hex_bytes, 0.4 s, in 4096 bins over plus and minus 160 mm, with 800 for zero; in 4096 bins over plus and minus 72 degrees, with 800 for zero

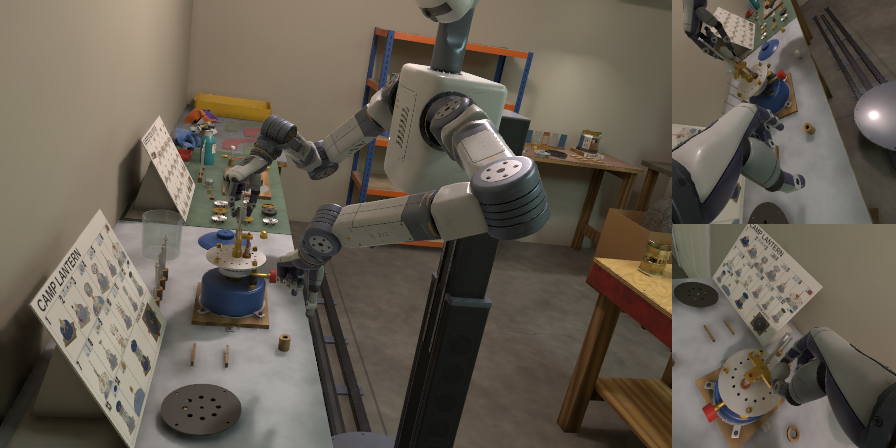R -158 475 1344, 7 98 -19, -78 -6 -62, 10, tips 15 31 124, 15 67 126, 6 45 67, -10 41 59, -21 40 54. L 13 546 1063, 0 100 0, 39 0 -92, 50, tips 15 -2 125, 15 -92 125, 6 -44 74, -10 -40 66, -22 -39 59. Base. Camera 1538, 5 33 94, 99 -15 0

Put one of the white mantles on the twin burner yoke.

7D17F08DF800800800FFF800800800800800800800800800800800800800800800800800800800800800796800800800800800800800800800800800800800800800800800800
